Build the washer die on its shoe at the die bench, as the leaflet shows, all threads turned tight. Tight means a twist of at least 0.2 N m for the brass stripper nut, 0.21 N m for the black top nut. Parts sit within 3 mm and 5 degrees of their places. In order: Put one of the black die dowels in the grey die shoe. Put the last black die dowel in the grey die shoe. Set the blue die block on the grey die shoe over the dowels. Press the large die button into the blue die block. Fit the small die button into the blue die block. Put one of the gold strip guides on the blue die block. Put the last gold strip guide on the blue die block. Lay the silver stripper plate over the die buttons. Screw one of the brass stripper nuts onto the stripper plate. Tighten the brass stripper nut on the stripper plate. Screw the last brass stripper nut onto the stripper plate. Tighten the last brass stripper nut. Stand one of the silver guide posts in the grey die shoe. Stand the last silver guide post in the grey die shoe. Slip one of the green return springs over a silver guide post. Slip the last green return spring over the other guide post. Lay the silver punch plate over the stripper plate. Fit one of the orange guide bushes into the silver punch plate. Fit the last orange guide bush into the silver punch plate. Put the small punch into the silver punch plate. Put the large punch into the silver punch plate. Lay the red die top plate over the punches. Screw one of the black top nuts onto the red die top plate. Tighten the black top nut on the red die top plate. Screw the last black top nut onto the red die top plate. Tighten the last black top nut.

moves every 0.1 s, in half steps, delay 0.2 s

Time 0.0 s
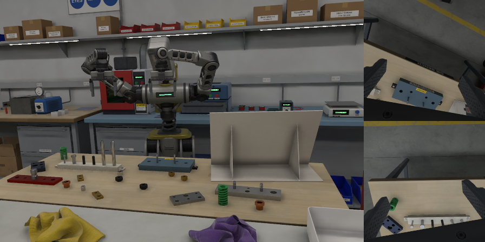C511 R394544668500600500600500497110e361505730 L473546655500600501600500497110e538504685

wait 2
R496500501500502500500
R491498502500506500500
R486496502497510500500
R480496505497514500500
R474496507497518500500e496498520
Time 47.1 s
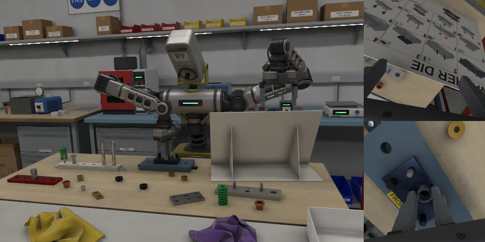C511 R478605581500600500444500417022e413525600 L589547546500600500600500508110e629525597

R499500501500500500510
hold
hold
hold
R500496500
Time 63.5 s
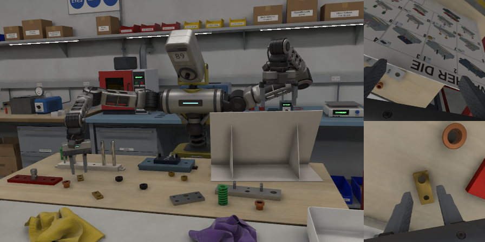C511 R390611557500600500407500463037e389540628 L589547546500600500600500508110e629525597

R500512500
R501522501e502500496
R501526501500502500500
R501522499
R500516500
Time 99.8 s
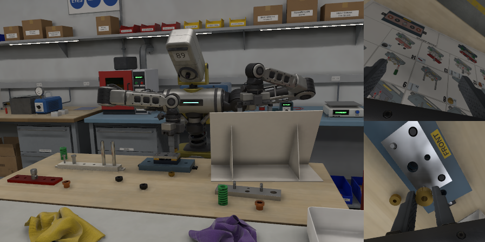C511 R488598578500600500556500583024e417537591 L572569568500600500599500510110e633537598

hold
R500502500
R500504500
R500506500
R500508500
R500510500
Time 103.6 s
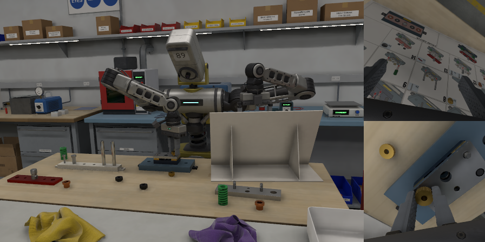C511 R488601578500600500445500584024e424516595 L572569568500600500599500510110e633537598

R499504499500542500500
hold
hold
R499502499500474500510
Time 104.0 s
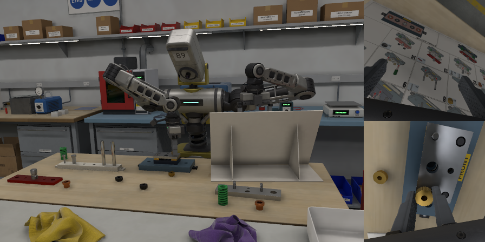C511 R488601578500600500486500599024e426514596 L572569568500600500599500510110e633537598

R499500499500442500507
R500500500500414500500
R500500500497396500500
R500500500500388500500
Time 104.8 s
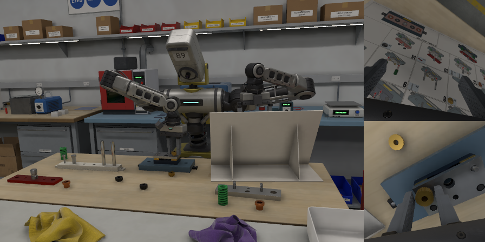C511 R487601578500600500404500528031e421522594 L572569568500600500599500510110e633537598

R500500500500388500500
R500500500500386500500e494516497
R500500500500386500500
R500500500500386500500
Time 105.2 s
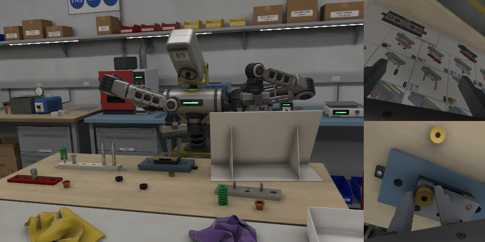C511 R487601578500600500416500446031e420526593 L572569568500600500599500510110e633537598

R500500500500388500500
R500500500500388500500e494514497
R500500500500386500500
R500502500500386500500
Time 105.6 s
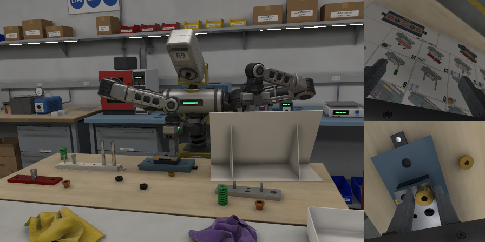C511 R487601578500600500486500401031e418530592 L572569568500600500599500510110e633537598

R500502500500386500500e496514498
R500500500500386500500
R500500500500388500500
R500500500500388500500
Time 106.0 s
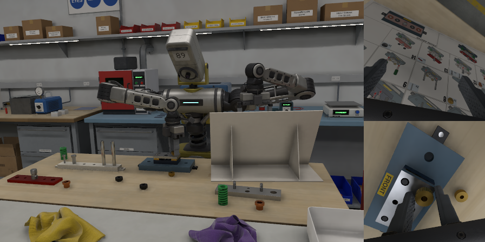C511 R487601578500600500566500425031e417534592 L572569568500600500599500510110e633537598

R500500500501386501500e500508497
R500500500501386501500
R500500500500386500500
R500500500500386500500
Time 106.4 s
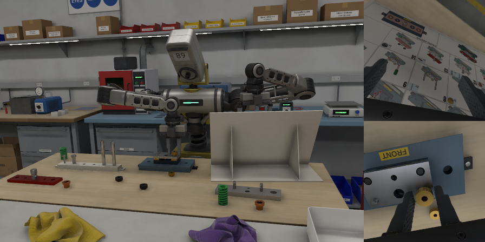C511 R487601578500600500600500501031e417536591 L572569568500600500599500510110e633537598

R500500500500390500500e499508499
R501500499500406500500
R500500500500432500469
R500500500500488500500
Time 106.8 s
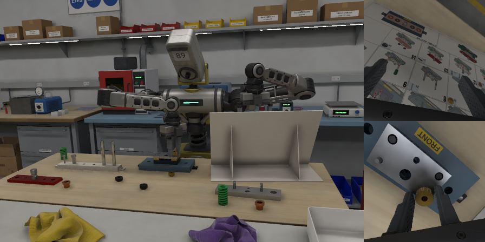C511 R487601578500600500566500575031e417539591 L572569568500600500599500510110e633537598

R500500500500546500500
R500500500500586500500e500484503
R500500500500606500500
R500500500500614500500
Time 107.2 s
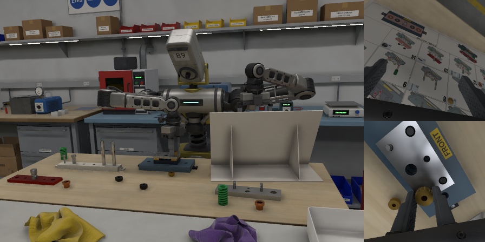C511 R488601578500600500570500571025e417538591 L572569568500600500599500510110e633537598

R500500500500616500500
R500500500500616500500
R500500500500616500500e503484503
R500500500500616500500
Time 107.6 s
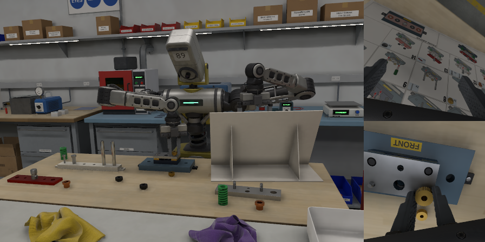C511 R487601578500600500600500493025e417536591 L572569568500600500599500510110e633537598

R500500500500616500500
R500500500500616500500e504484502
R500500500500616500500
R500500500500616500500
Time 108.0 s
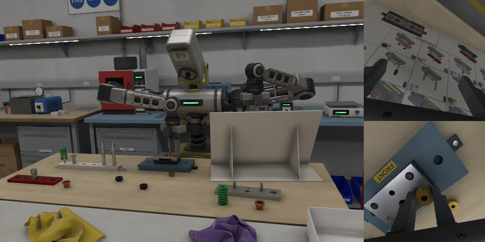C511 R487601578500600500558500419025e418533592 L572569568500600500599500510110e633537598

R501500499500616500500e506482503
R501500499500614500500
R501500499500616500500
R501500499500616500500e506482503
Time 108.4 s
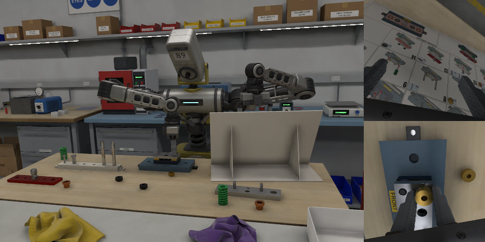C511 R487601578500600500475500403025e419529592 L572569568500600500599500510110e633537598

R501500499500616500500
R501500499500616500500
R501500499500616500500e510476505
R500500497500616500500
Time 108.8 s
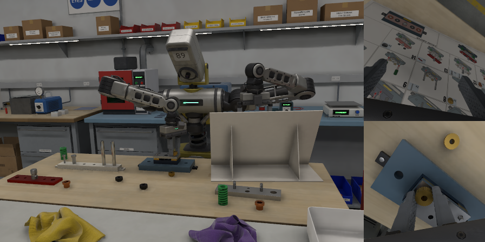C511 R487601578500600500410500457025e420525593 L572569568500600500599500510110e633537598

R500500497500616500500
R500500497500616500500
R499500499500616500500e512474508
R499500499500616500500
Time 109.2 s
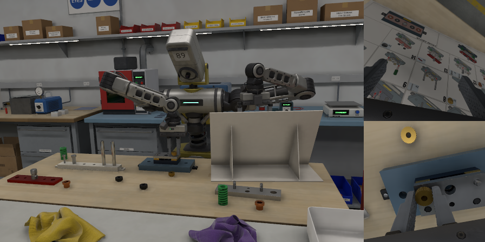C511 R488601578500600500409500542025e422521594 L572569568500600500599500510110e633537598

R499500499500612500500
R499500499500596500500
R499500499500574500500
R499500499500542500500
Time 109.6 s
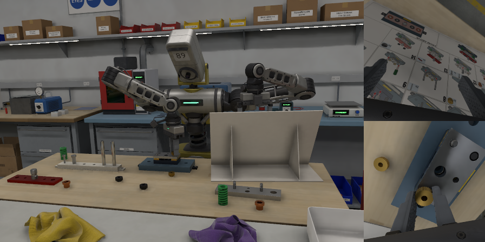C511 R488601578500600500472500596025e425515595 L572569568500600500599500510110e633537598

hold
R499500499500502500500
hold
R499500499500494500510
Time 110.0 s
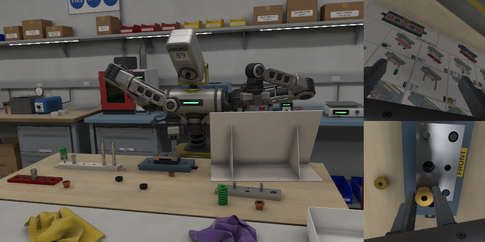C511 R488601578500600500498500600025e425514596 L572569568500600500599500510110e633537598

R499500499500470500507
R500500500500440500500
R500500500500412500500
R500500500500394500500e489518494
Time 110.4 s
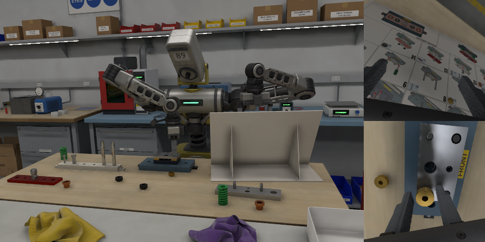C511 R487601578500600500483500598032e424516595 L572569568500600500599500510110e633537598

R500500500500386500500
R501500501500384500500
R500500500500384500500
R500502500500384500500
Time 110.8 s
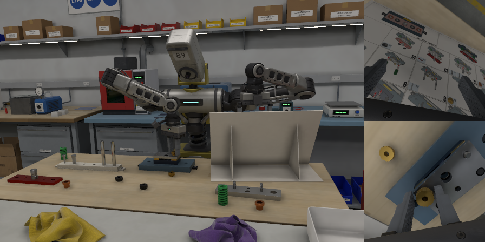C511 R487601578500600500417500556032e422521594 L572569568500600500599500510110e633537598

R500502500500384500500e492518497
R500500500499384499500
R499500501500384500500
R500500500500384500500
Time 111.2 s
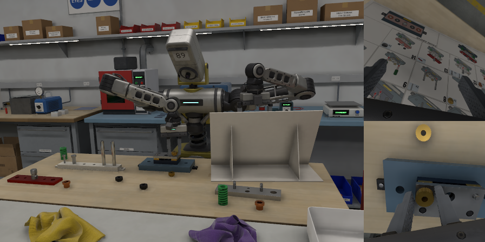C511 R488601578500600500404500472032e420526593 L572569568500600500599500510110e633537598

R500500500500384500500e494514497
R500500500500386500500
R500500500500386500500
R500500500500384500500
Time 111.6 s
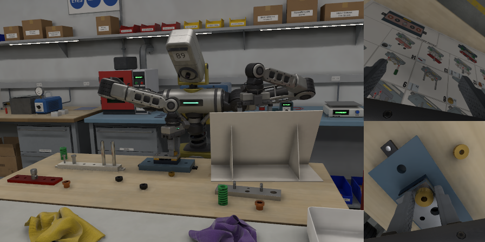C511 R487601578500600500461500408032e419529592 L572569568500600500599500510110e633537598

R500500500500384500500e496512498
R500500500500384500500
R500500500500384500500
R500500500500384500500
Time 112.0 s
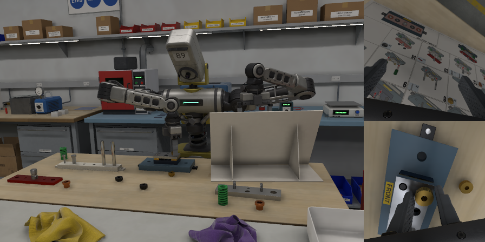C511 R487601578500600500545500411032e418533592 L572569568500600500599500510110e633537598

R500500500500384500500e499510499
R500500500500384500500
R500500500500384500500
R500500500500384500500e499508499
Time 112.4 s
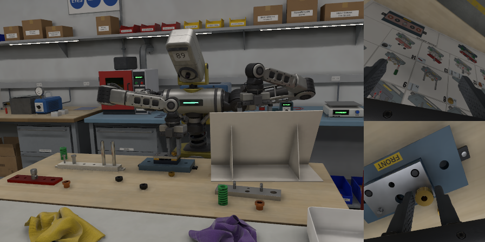C511 R487601578500600500598500478032e417536591 L572569568500600500599500510110e633537598

R500500500500384500500
R500500500500388500500
R500500500500404500500
R500500500500430500468
